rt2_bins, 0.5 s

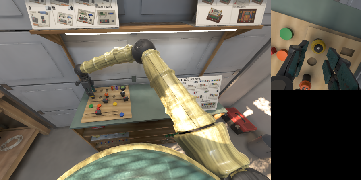R 758 274 937, -1 0 -100, 100 -6 -1, 43. Base. Head -10 44. Camera 131 -13 1517, 71 -12 -69, -17 -98 0

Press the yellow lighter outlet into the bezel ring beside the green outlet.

0 128 136 124 128 128 128 158 128 128 128 128 128
